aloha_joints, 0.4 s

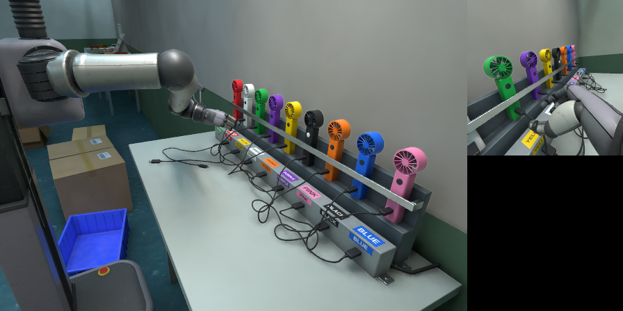R joints 97 31 56 109 24 97 13, 577 -124 944, 86 8 -50, 14 -99 9, 19, tips 13 18 105, 13 61 106, 5 37 62, -8 34 55. Torso joints 776. Base. Camera 107 -941 1269, 45 78 -43, 87 -49 1
[1.689, 0.539, 0.984, 1.899, 0.420, 1.701, 0.220, 0.23, 0.013, 0.018, 0.105, 0.013, 0.061, 0.106, 0.005, 0.037, 0.062, -0.008, 0.034, 0.055, 0.776, 0.000, 0.000, 0.000]

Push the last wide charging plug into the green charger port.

[1.774, 0.739, 0.638, 2.243, -0.209, 1.504, 0.351, 0.24, 0.013, 0.018, 0.105, 0.013, 0.061, 0.106, 0.006, 0.037, 0.062, -0.008, 0.034, 0.055, 0.776, 0.000, 0.000, 0.000]
